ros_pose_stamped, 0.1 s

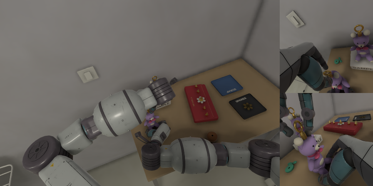R 566 352 18, 54 45 -71, 64 -77 0, 39, tips 23 18 153, 22 99 154, 9 55 79. L 594 379 163, 0 -1 -100, -44 -90 1, 15, tips 21 -32 153, 23 -81 155, 9 -55 93. Base. Camera 128 224 872, 61 22 -76, 15 -98 -16
right_pose: {position: {x: 0.5656, y: 0.3518, z: 0.0179}, orientation: {x: -0.868, y: -0.316, z: -0.361, w: 0.129}}
right_gripper: {position: 0.0385}
right_thumb: {thumb_x: 0.0231, thumb_y: 0.0182, thumb_z: 0.1531}
right_index: {index_x: 0.0220, index_y: 0.0990, index_z: 0.1545}
right_middle: {middle_x: 0.0087, middle_y: 0.0553, middle_z: 0.0786}
left_pose: {position: {x: 0.5940, y: 0.3786, z: 0.1628}, orientation: {x: 0.974, y: -0.227, z: 0.001, w: 0.003}}
left_gripper: {position: 0.0152}
left_thumb: {thumb_x: 0.0215, thumb_y: -0.0320, thumb_z: 0.1532}
left_index: {index_x: 0.0233, index_y: -0.0807, index_z: 0.1553}
left_middle: {middle_x: 0.0088, middle_y: -0.0545, middle_z: 0.0928}
base: {forward: 0.0000, left: 0.0000, turn_left: 0.000}

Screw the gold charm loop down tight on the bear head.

right_pose: {position: {x: 0.5655, y: 0.3522, z: 0.0169}, orientation: {x: -0.868, y: -0.316, z: -0.360, w: 0.128}}
right_gripper: {position: 0.0233}
right_thumb: {thumb_x: 0.0228, thumb_y: 0.0404, thumb_z: 0.1495}
right_index: {index_x: 0.0241, index_y: 0.0774, index_z: 0.1515}
right_middle: {middle_x: 0.0087, middle_y: 0.0554, middle_z: 0.0786}
left_pose: {position: {x: 0.5929, y: 0.3800, z: 0.1629}, orientation: {x: 0.972, y: -0.235, z: -0.001, w: 0.002}}
left_gripper: {position: 0.0089}
left_thumb: {thumb_x: 0.0215, thumb_y: -0.0361, thumb_z: 0.1532}
left_index: {index_x: 0.0243, index_y: -0.0747, index_z: 0.1553}
left_middle: {middle_x: 0.0087, middle_y: -0.0546, middle_z: 0.0930}
base: {forward: 0.0000, left: -0.0001, turn_left: 0.000}
